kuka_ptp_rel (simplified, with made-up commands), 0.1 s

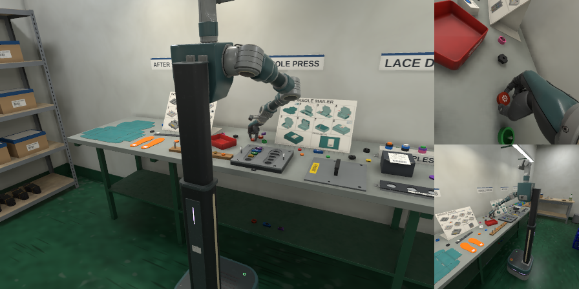R joints 64 18 -104 57 99 -24 -30, 603 24 19, 0 0 -100, 51 86 0, 15, tips 15 26 124, 16 69 125, 6 44 71, -10 40 63, -21 39 57. Torso joints 883. Base. Camera -922 -566 603, 81 46 -35, 48 -88 -4

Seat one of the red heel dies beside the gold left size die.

PTP_REL {A1 2.42, A2 1.56, A3 -1.37, A4 3.72, A5 -1.01, A6 -0.32, A7 2.86}
GRIP(0.7)
SET_little({little_x 0.1, little_y 0.1, little_z -1.2})
